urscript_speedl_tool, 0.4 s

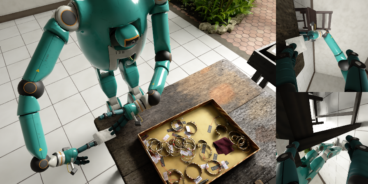R -228 893 331, 69 60 41, -51 80 -30, 126, tips 0 -72 146, 12 71 147, -12 71 146. L -132 719 388, -86 20 -48, -17 -98 -9, 126, tips 0 75 145, 12 -75 146, -12 -75 147. Camera 1603, 0 78 62, 100 0 0

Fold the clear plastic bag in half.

speedl(in_tool([0.000, 0.000, 0.000, 0.00, 0.00, 0.00]), a=5) # right
rq_move(1) # right
set_thumb([0.000, 0.000, 0.000]) # right
set_index([0.000, 0.000, 0.000]) # right
set_middle([0.000, 0.000, 0.000]) # right
speedl(in_tool([0.000, 0.000, 0.003, -0.02, 0.02, -0.01]), a=5) # left
rq_move(0) # left
set_thumb([0.000, 0.000, 0.000]) # left
set_index([0.000, 0.003, 0.001]) # left
set_middle([0.000, 0.000, 0.000]) # left
